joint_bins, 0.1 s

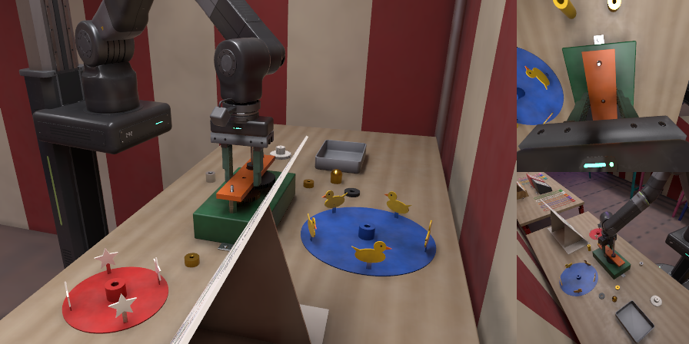R joints 16 57 74 0 50 -114, 594 -225 101, 0 0 -100, -99 -14 0, 48. Torso joints 498. Base. Camera 959 -911 426, -40 83 -38, 90 43 -1

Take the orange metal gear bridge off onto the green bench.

128 128 128 128 128 128 87 128 128 128 128
